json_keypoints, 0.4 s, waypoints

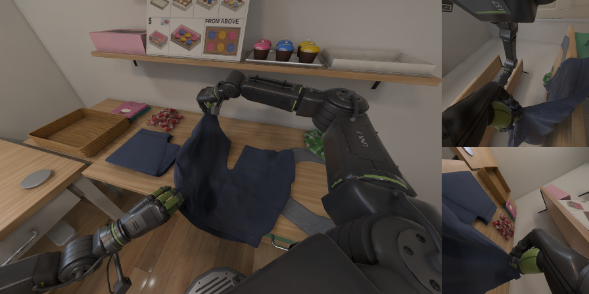R 663 -240 1066, 42 -17 -89, 73 65 22, 0, tips 16 40 125, 21 53 126, 4 52 126, -13 47 122, -27 49 110. L 342 -15 990, 53 -72 -44, 35 66 -66, 0, tips 15 -39 125, 21 -53 126, 4 -50 125, -13 -47 122, -27 -49 109. Base. Head -26 43. Camera 98 -37 1401, 66 -32 -68, -43 -90 0
{"right": {"points": [612.8, -219.3, 1173.0, 655.3, -246.2, 1063.6, 669.9, -233.2, 1067.9], "thumb": [15.9, 40.3, 125.0], "index": [20.8, 52.7, 126.2], "middle": [4.3, 51.9, 126.0], "ring": [-12.7, 46.8, 121.9], "little": [-27.2, 48.5, 109.6]}, "left": {"points": [277.7, 71.6, 1042.3, 345.3, -8.5, 982.9, 338.3, -21.7, 996.1], "thumb": [15.2, -39.2, 125.2], "index": [20.9, -52.8, 126.3], "middle": [4.3, -50.0, 125.1], "ring": [-12.5, -47.0, 122.0], "little": [-27.5, -49.0, 109.3]}, "base": [0.0, 0.0, 0.000], "head": [-0.450, 0.751]}

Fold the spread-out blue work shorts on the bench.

{"right": {"points": [579.6, -253.1, 1194.0, 626.3, -278.5, 1085.9, 640.8, -265.6, 1091.0], "thumb": [19.5, 76.5, 105.7], "index": [19.2, 31.2, 116.1], "middle": [4.8, 42.1, 120.9], "ring": [-12.6, 47.5, 121.8]}, "left": {"points": [263.8, 56.2, 1052.4, 328.7, -28.4, 996.6, 318.8, -41.3, 1008.2], "thumb": [19.8, -75.9, 106.2], "index": [19.1, -29.7, 116.3], "middle": [4.8, -41.3, 120.3], "little": [-27.5, -49.7, 109.3]}, "base": [0.1, 0.0, 0.000], "head": [-0.448, 0.752]}
